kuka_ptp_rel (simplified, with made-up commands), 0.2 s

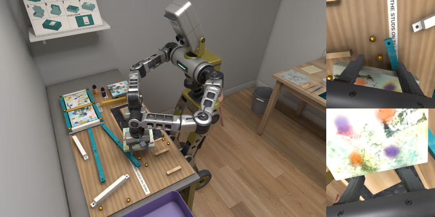R joints 81 -12 -80 55 -104 96 -4, 468 109 107, -1 -1 -100, 94 -34 -1, 66. L joints 79 43 -76 78 -100 94 103, 529 274 107, 1 1 -100, 94 -34 0, 66. Torso joints 404. Base. Camera 753 936 944, -37 -68 -63, -87 49 -1

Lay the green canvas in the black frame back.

R: GRIP(65.9)
L: GRIP(65.7)
SET_base({forward 0.0, left 0.0, turn_left -1.33})
